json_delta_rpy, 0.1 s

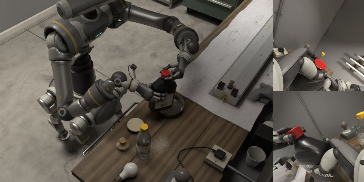R 676 -66 184, 46 82 -32, 87 -49 2, 51, tips 9 5 104, 16 69 105, 2 69 105, -11 69 102, -22 69 92. L 678 -61 274, -51 -80 -31, -84 54 -1, 17, tips 16 -18 105, 13 -56 105, 6 -38 49, -9 -36 47, -18 -35 43. Camera 1106 -824 1106, -41 54 -73, 79 61 1

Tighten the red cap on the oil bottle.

{"right": {"position": {"x": 0.0, "y": 0.2, "z": 0.0}, "grip": 0.45, "thumb": {"thumb_x": -1.1, "thumb_y": -0.1, "thumb_z": 0.0}}, "left": {"position": {"x": 0.0, "y": 0.2, "z": 0.0}, "rotation": {"roll": 0.1, "pitch": 0.3, "yaw": -3.9}, "grip": 0.02}}
